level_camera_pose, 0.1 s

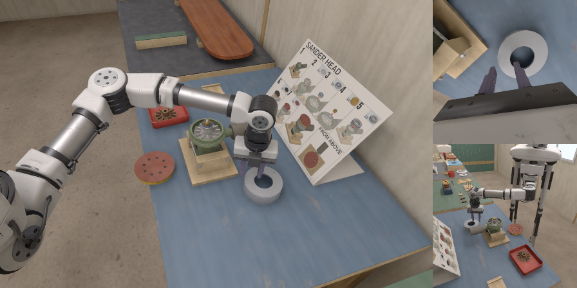R 117 637 494, 0 100 0, 99 0 -15, 38. Base. Camera 1512, 2 73 69, 100 -3 0
R529659374500600500599500485038 B500500500

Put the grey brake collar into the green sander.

R529665374500600500599500484038
